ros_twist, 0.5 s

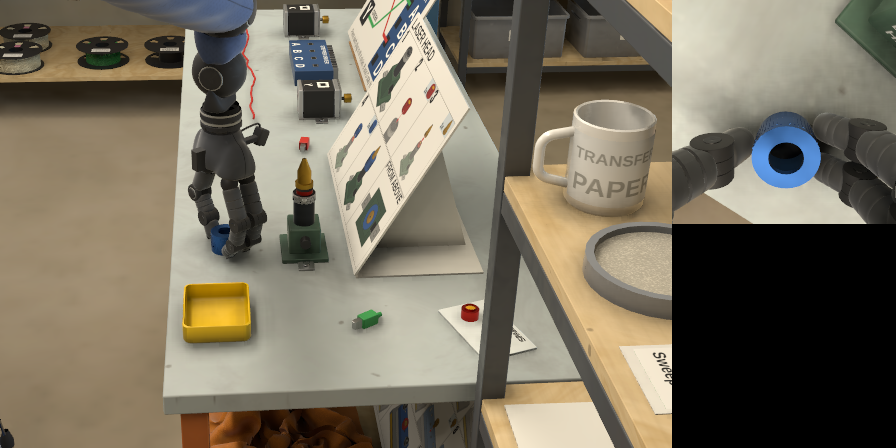R 619 -372 24, 0 0 -100, 42 -91 0, 39, tips 0 -32 177, 15 29 178, -15 30 178. Camera 348 -1838 849, 26 84 -48, 96 -28 2

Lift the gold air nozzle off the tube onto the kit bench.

twist: {linear: {x: 0.000, y: 0.000, z: 0.008}, angular: {x: 0.00, y: 0.00, z: 0.00}}
gripper: {position: 0.046}
thumb: {thumb_x: 0.000, thumb_y: -0.003, thumb_z: 0.000}
index: {index_x: 0.000, index_y: 0.004, index_z: 0.000}
middle: {middle_x: 0.000, middle_y: 0.004, middle_z: 0.000}
